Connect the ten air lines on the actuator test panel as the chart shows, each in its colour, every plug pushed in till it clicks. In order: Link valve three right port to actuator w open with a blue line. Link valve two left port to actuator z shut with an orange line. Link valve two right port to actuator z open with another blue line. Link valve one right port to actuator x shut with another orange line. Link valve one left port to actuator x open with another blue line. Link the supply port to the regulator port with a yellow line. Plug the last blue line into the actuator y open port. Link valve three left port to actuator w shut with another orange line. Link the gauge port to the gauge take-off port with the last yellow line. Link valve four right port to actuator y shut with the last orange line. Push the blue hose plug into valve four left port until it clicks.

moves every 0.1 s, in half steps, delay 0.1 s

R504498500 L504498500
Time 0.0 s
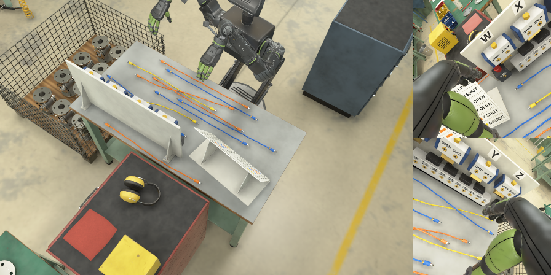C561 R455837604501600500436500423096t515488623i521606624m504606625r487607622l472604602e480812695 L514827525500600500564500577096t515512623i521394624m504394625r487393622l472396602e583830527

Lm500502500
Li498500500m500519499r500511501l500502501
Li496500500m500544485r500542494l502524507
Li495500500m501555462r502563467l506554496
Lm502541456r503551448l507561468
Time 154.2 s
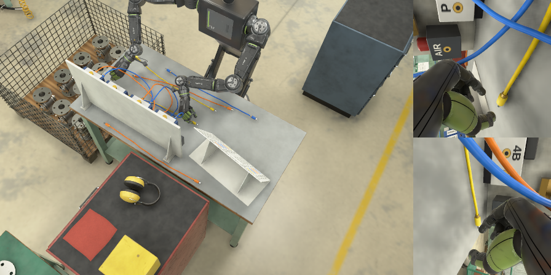C561 R373923586427567512484500401018t515524624i515570626m507544574r490540566l479539560e415843667 L497924514565566464549500587017t515475624i515430626m506456574r490460566l478461559e552874540

R445500441
R457500453
R468500466
R481498479
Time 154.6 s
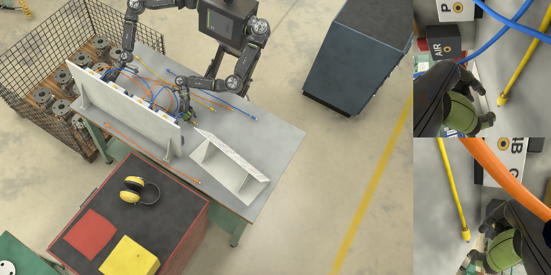C561 R362924574427567512484500401018t515524624i515570626m507544574r490540566l479539560e415846654 L497924514565566464549500587017t515475624i515430626m506456574r490460565l478461559e552874540

R493498490
R498496498
hold
hold
R504498502 L502500500
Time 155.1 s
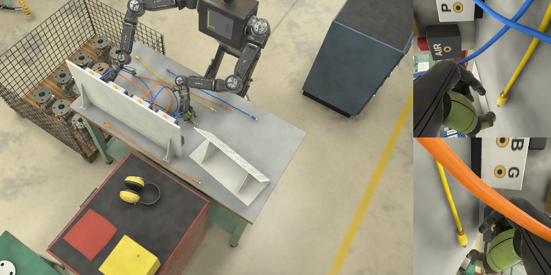C561 R359924571427567512484500401018t515524624i515570626m507544574r490540566l479539560e415847650 L497924514565566464549500587017t515475624i515430626m506456574r490460565l478461559e552874540

R504506502 L502506500500502500500
R504512502500498500500 L502514500500504500500
R504518500 L502520500500504500500
R504520502 L502522500
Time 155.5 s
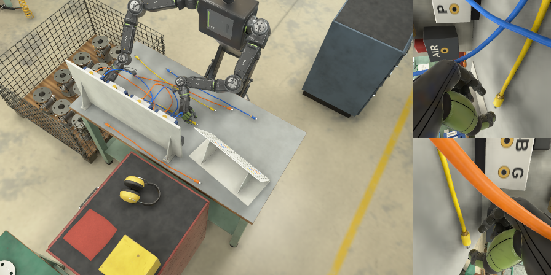C561 R360926572427567511485500401018t515524624i515570626m507544574r490540566l479539560e416848650 L497926514565566462550500586017t515475624i515430626m506456574r490460566l478461559e552875540

R504518500 L502520500500502502500
R504516502 L502518500
R504512500 L502514500
R504508500 L502510502
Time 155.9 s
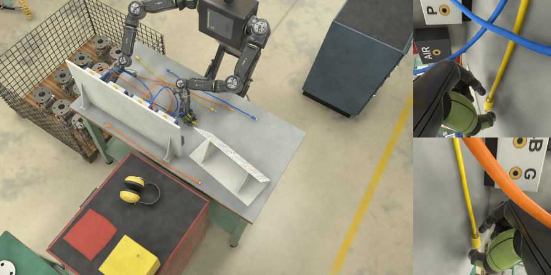C561 R360931572427567511485500401018t515524624i515570626m507544574r490540566l479539560e416851649 L497931514564567462551500586017t515475624i515430626m506456574r490460566l478461559e552877542

R502502500
hold
hold
Rt500504500i500494500 Lt501495500i500507500
hold
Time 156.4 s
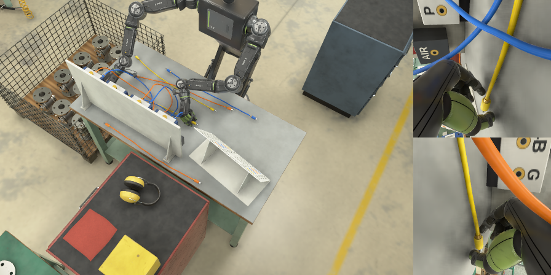C561 R360931572427567511485499401018t514524624i515570626m507544574r490540566l479539560e417852648 L497932514564567461551500586017t514475624i515430626m506456574r490460565l478461559e552878542

Rt501504500i501494500 Lt501495500i501507500
Rt501504500i501493499 Lt501495500i501508499
Ri501493499 Li501508499
Rt501504500i501493499 Lt501496500i501508499
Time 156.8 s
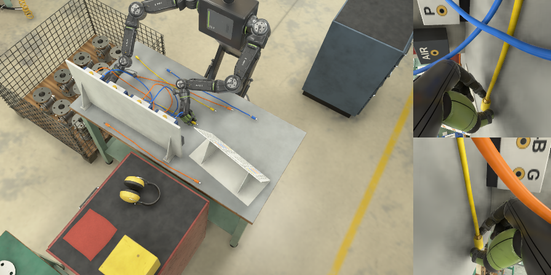C561 R360931572427567511485499401011t515528624i515565626m507544574r490540566l479539560e417852648 L497932514564567461551500586009t514470624i515436626m506456574r490460566l478461559e552878542

Ri501495500 Lt501495500i501506500
Rt500504500i500495500 Lt500497500i500501500
Rt500504500i501495500 L504502500t501494498i501507498
Rt500502500i500497499 Lt501489497i502512496m500500497r500500498l501500498
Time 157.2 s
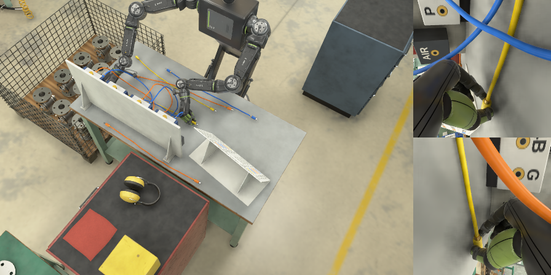C561 R360931572427567511485499401005t515531624i516560626m507544574r490540566l479539560e417852648 L497932514564567461552501586004t515467625i515440626m506456574r490460565l478461559e552878542

Rt501506498i501493497m500500499r500500498l500501498 Lt502486496i503516495r500500497
Rt501510497i502488496m500500497r500500497l500500497 Lm500500497l501499497
Rt501510497i502488496l501500497 Lm500500497r500500497
Rt501511497i502487496m500500497r500500497l501500497 Lm500500497r500500497l501500498
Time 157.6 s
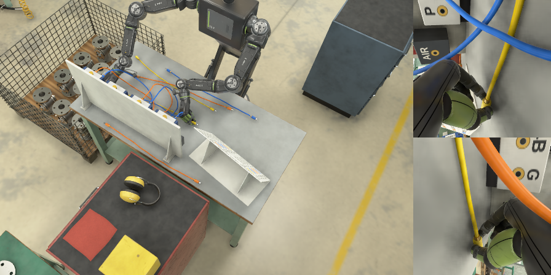C561 R360931572427567511485499401004t515533624i516559626m507544573r490540564l479539558e417852648 L497932514564567461552501586002t515466625i516441626m506456571r490460563l479460557e552877542

Rm500500497r500500497 Lm500500497l500500498
Rm500500497l500500498 Lt501487496m500500497r500499497l500500498
Rm500500497r500500497l500500498
Rt502514496i503486495m500500497l500500498 L504502502t502485495i503517494m500500497r500499497l500499498
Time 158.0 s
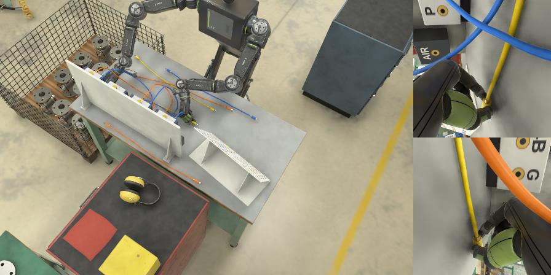C561 R360931571427567511485499401003t515533624i516558626m507544568r491540561l479539555e417852648 L497932514564567461552501586002t515466625i516441626m506456567r490459559l479460554e552877542

R508496506t502519493i503481492m500500497r500500497l500501498 L506498508t502480493i504522491m500500497l500499498
R513492513i504480492m500500497r499501498l500501498 L509494515t502479492i504523490r500499498l500499498
R521482519t502517494i503482493m500500497e495482520 L514486529m500499498
R529474526t502511497i502488496r500501498l500501499 L518480539r500499499
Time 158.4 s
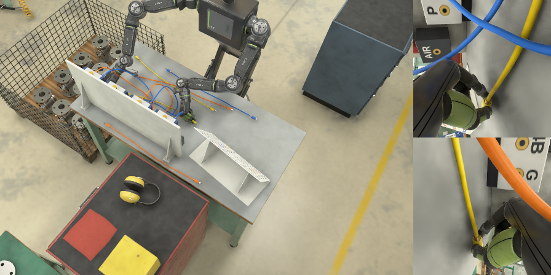C561 R361931573427567511485499401002t515534624i518558626m507544565r490541558l479540552e416851650 L498931516564567461552501586001t513465624i517442626m506456564r490458557l478459552e552878542

R532478532t503508498i499490496m500501498r500501498l500501499 L520478541t504481493i504521492r500499499
R532484534t504510497i502489496 L522486543t504479493i504522491
R530488534t503510498i501490497r500502499l500501499 L515488547502500500500t504482494i503519493e485468485
R534490540t502510497i501491497 L521490551t504481494i502521492e458414468
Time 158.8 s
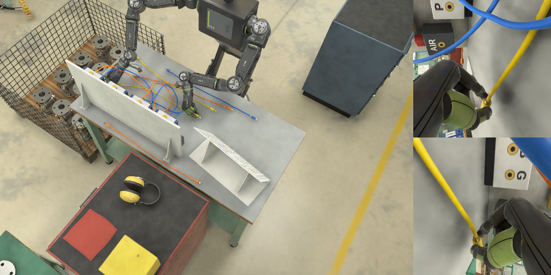C561 R368927580427567511485499401004t515532624i517557625m507545563r490542556l478541551e415847658 L501927525563567462552500586002t513465624i518442626m506455563r490457556l478459551e555879542

R547494559 L536488568i502520492e440386471
R562494578 L551490585t504479493i504522491e432392492
R569492586t502512497i501489497 L555486595500496498500t504478492e429416516
R569492588t503514496i502487496 L553480593e434434528
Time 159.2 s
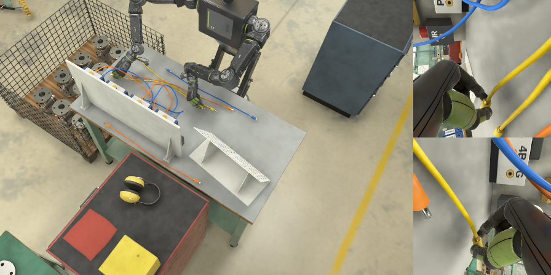C561 R378926594427567511485499401004t515532624i516557626m507545562r490543556l478542550e416845671 L508926541563567461553501585002t513466625i517442626m506455563r490457556l478459551e544859537

R569494586t503516495i503485494 L547472583e440438533
R567494584t502517494i503482493 L540462566500502498500t506479492i501522490e450442531
R567494584t502519493i503481492 L524454543502510494500e467442520
R565492582t502521493i503480492 L509450523504518492500
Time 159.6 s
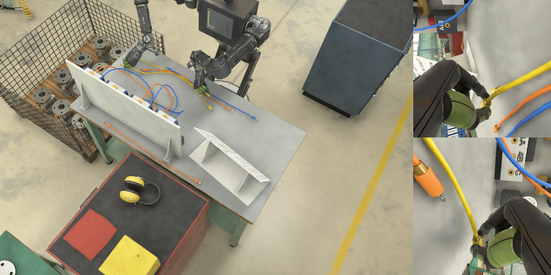C561 R392925612427567511485499401003t515533624i516557626m507545562r490543556l478542550e420842687 L517919557563566460554500584002t511465624i518443626m506455563r490457556l478459551e532845542

R562484580 L498452504505526490500t507480493i502521491e502460492
R556472569t503520493 L493458490505532488500t506485496i501515495l500499499e517474481
R547454547502496500500i504479491 L489462483507534486500t505490497i500511496e528478472
R539440518504492500500 L489466477507536486500t505489497e534486470
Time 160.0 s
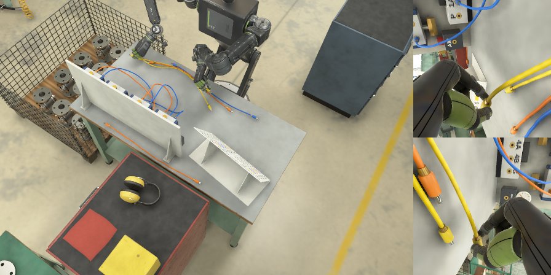C561 R404921628426567511485500401003t515534624i516557626m507545562r490543556l478542550e426837701 L516910557559563450570493571003t513466625i517442626m506455563r490457556l478458551e532837541

R531428482506484500500t503519493i504480492 L491472473505536488500t503486496i502514495
R525426451508478500500t502517494i503482493 L494474472505536488500t502483495i502515495
R520434427508474500500t502512496i501487495 L492476469505536488500t501487496i502512496
R517446413510472501500t503514495i499484493 L492480465507536488500
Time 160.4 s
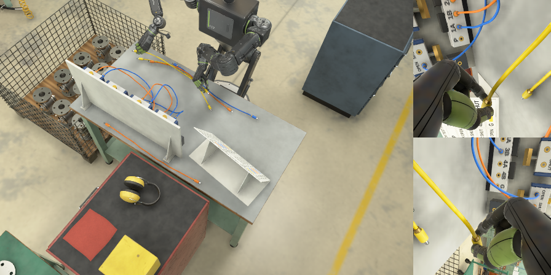C561 R410906622425566504498504400003t514534624i518557626m507545562r490543556l478542550e432832709 L513904551549561438585482550003t515466625i516442626m506455563r490457556l478458550e539831535

R517454405510472501500t504513496i501487495 L494482464507536488500t501486495i503515494
R520460403508472500500t504516495i502485494 L494484464507536488500t501484494i503518493e558480471
R522462403508472502500t503518494i502484494 L494486464507536488500t501481494i503519493e566490468
R525464405510472503500t503520493i503482493 L494490462507536488500t502479493i503520492
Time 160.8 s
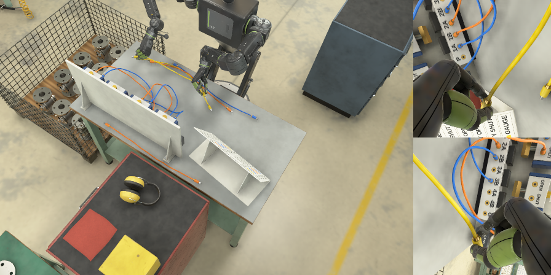C561 R414897602425566493519511403004t516533624i517557626m507545562r490543556l478542550e425836699 L511900542537560429593472525003t514467624i516442626m506455563r490457556l478458550e549822530

R529462406510472501500t503521493i503481492 L492490461505536488500t502478492i504522491
R531462408508472500500e469498414 L492490461505536488500
R537458410508472500500i503480492 L492492461507536488500
R541454414508472500500 L492494461507536490500
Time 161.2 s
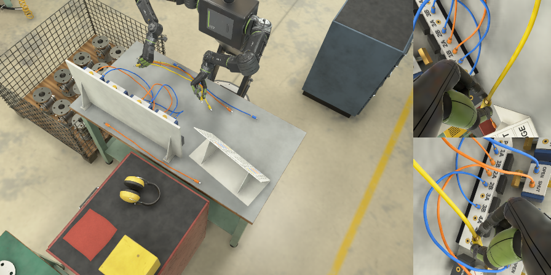C561 R420889581427566482539518410003t516534624i519557626m507545562r490543556l478542550e418838681 L508899534522560423593463498002t514466624i517442626m506455563r490457556l478458550e562817526

R545454416508472500500i499479491 L492494461507536490500e557486491
R547452417510472503500t506519493i494479490 L490494461507536488500e555496491
R551450419510472503500t509516495i495480491 L490496461507536488500e553504491
R553448421508472500500t509516495i502485494 L486498459505536488500e547510491
